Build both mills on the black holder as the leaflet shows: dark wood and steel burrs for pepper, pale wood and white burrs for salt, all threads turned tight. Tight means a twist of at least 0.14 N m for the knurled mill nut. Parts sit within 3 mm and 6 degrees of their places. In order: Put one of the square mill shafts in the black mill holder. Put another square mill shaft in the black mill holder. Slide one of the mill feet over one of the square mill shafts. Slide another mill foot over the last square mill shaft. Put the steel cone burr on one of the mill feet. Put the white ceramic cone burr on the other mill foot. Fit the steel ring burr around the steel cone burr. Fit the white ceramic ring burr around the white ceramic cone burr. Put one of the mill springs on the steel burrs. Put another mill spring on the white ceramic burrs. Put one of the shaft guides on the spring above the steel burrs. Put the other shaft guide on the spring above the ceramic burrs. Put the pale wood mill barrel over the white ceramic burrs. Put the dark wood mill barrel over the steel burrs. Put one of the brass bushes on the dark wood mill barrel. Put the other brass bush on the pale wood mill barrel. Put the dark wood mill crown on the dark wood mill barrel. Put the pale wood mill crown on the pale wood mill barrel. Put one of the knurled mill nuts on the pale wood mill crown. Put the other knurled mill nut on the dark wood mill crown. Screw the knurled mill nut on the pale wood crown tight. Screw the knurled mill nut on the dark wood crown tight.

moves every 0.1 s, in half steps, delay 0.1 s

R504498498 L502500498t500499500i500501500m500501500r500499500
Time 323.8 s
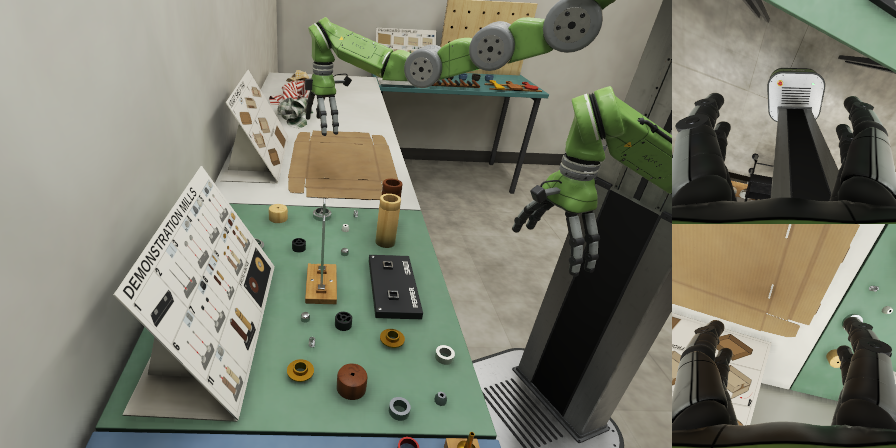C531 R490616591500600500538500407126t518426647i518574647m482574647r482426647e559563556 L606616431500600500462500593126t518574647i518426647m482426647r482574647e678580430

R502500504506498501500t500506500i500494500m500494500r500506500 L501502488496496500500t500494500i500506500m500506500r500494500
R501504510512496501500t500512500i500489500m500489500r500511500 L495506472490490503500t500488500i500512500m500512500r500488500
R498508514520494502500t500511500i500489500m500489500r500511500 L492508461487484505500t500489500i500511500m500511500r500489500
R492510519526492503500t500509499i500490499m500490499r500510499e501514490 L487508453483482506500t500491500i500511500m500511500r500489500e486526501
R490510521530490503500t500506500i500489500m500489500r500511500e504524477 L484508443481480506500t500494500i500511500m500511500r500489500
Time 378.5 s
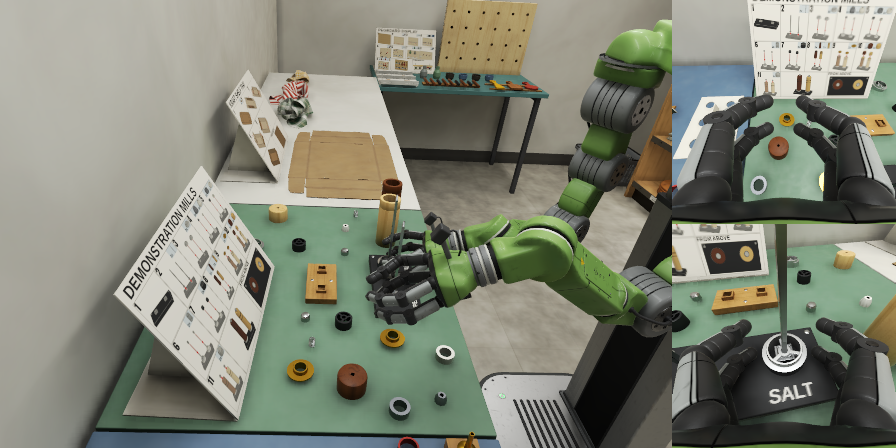C531 R536657473409540515516500599070t518457647i518543646m482543647r482457646e655651507 L520616390410544505506500600024t518520647i518480647m482480647r482520646e641627406

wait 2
R518486498
R536472496
R548454495
R548440495
R524418499
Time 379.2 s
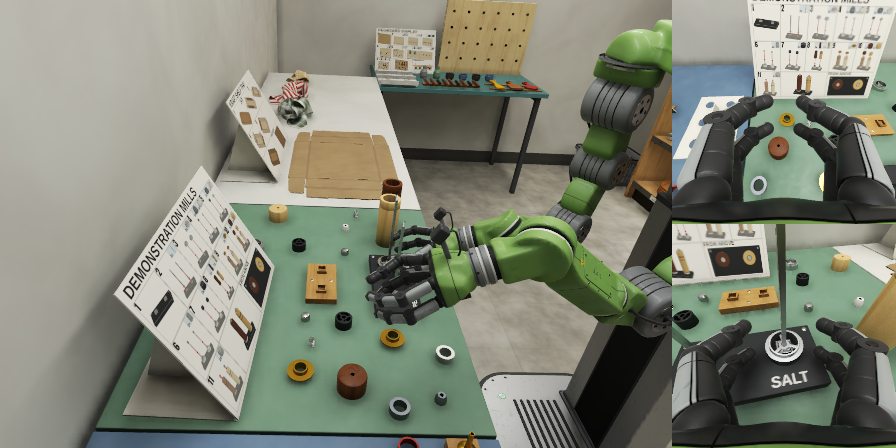C531 R542652473409540514516500599070t518457647i518543646m482543647r482457646e658650508 L520616390410544505506500600024t518520647i518480647m482480647r482520646e641627406

R494400505
R477390509
R473390509
R469390511500498500500
R462394516500494500500
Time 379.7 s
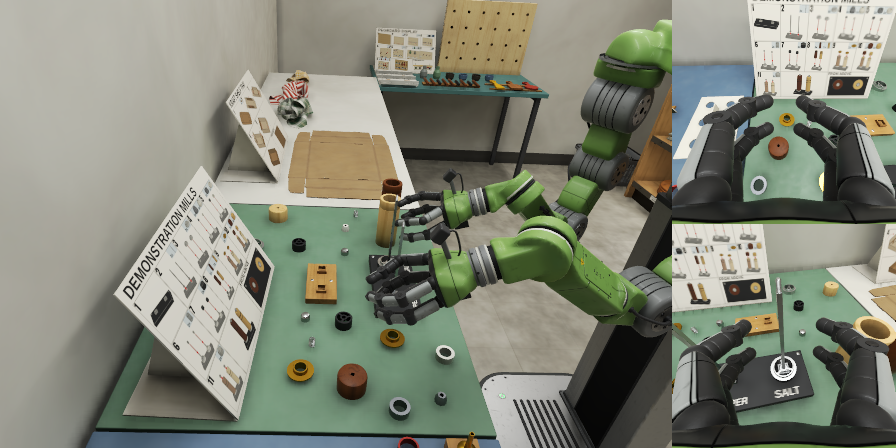C531 R541627473409540514516500599070t518457647i518543646m482543647r482457646e649646502 L520616390410544505506500600024t518520647i518480647m482480647r482520646e641627406

R444410524500488498500
R425428530500480496500
R409456536501470494500 L502498502
R400476539501464494500
R396490541501462494500
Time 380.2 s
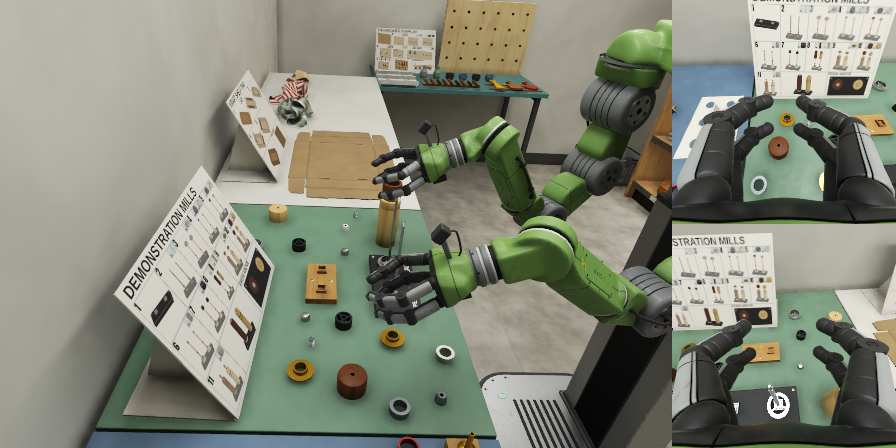C531 R524607479410543502501499600071t518457647i518543646m482543647r482457646e629636498 L520616390410544505506500600024t518520647i518480647m482480647r482520646e641627406

R396496541501460494500
R396500541501460494500
R394500544499460492500
R394506542499460492500
R398512541499462494500
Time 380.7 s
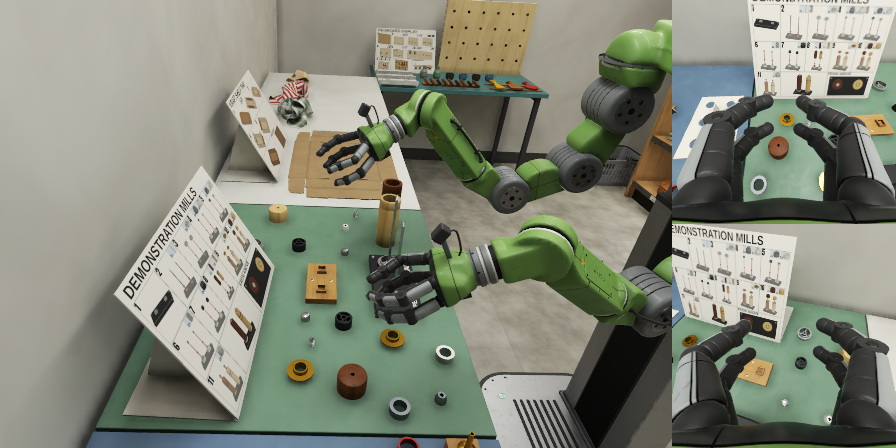C531 R496606488418549472467498594071t518457647i518543646m482543647r482457646e608624509 L520616390410544505506500600024t518520647i518480647m482480647r482520646e641627406

R409538536500466496500
R427566530500474496500
R456594519500484496500
R481606510500492500500
R496612502
